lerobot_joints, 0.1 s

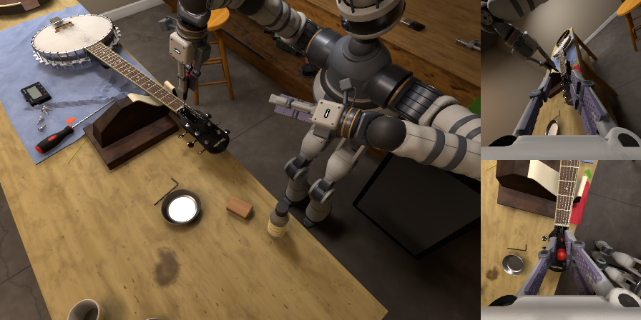R joints 150 11 66 43 -67 -107 -80, 519 -191 195, 15 -19 -97, -96 -27 -9, 13. L joints 146 61 73 120 -20 -21 83, 399 31 216, 28 -95 -17, -66 -6 -75, 35. Torso joints 398. Camera 780 349 670, -37 -45 -81, -77 63 0
{"right_j1.pos": 149.9, "right_j2.pos": 11.3, "right_j3.pos": 66.1, "right_j4.pos": 43.4, "right_j5.pos": -66.6, "right_j6.pos": -107.5, "right_j7.pos": -79.8, "right_grip.pos": 11, "left_j1.pos": 145.9, "left_j2.pos": 60.8, "left_j3.pos": 73.2, "left_j4.pos": 120.4, "left_j5.pos": -20.2, "left_j6.pos": -21.4, "left_j7.pos": 83.2, "left_grip.pos": 29, "t1.pos": 397.8}

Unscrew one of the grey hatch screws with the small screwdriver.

{"right_j1.pos": 149.3, "right_j2.pos": 11.1, "right_j3.pos": 67.0, "right_j4.pos": 42.8, "right_j5.pos": -67.5, "right_j6.pos": -107.9, "right_j7.pos": -107.8, "right_grip.pos": 0, "left_j1.pos": 145.9, "left_j2.pos": 60.7, "left_j3.pos": 73.2, "left_j4.pos": 120.4, "left_j5.pos": -20.2, "left_j6.pos": -21.5, "left_j7.pos": 83.2, "left_grip.pos": 29, "t1.pos": 397.7}
